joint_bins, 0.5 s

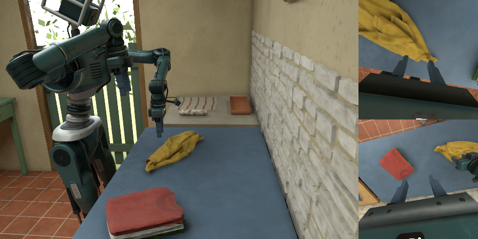R joints 119 76 -90 128 -72 103 -129, 336 -300 1212, 13 1 -99, -5 100 0, 54. L joints 87 4 -106 91 86 -73 -89, 392 -54 957, 0 -1 -100, 6 -100 1, 50. Torso joints 499. Base. Camera 688 -1304 1449, -15 93 -32, 99 15 -4

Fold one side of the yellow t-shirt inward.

118 117 123 134 124 117 156 119 145 182 137 163 138 116 162 117 128 128 128 128
